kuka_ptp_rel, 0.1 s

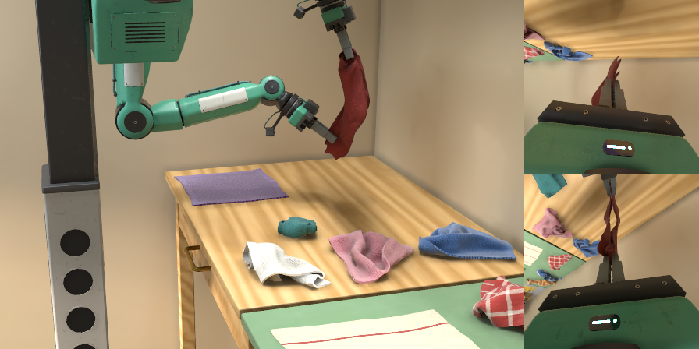R joints 93 -2 -99 83 74 -92 -64, 597 103 554, 31 -21 -93, 51 86 -2, 4. L joints -5 0 -4 108 26 -53 148, 570 138 325, 71 -41 -57, 50 87 -1, 4. Torso joints 885. Base. Camera -136 -1748 846, 25 92 -30, 97 -26 0

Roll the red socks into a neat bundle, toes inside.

R: PTP_REL {A1 0.03, A2 -0.03, A3 0.03, A4 0.02, A5 0.03, A6 -0.05, A7 0.03}
R: GRIP(2.8)
L: PTP_REL {A1 -0.44, A2 0.57, A3 -0.56, A4 -0.10, A5 0.47, A6 1.96, A7 -1.61}
L: GRIP(2.1)
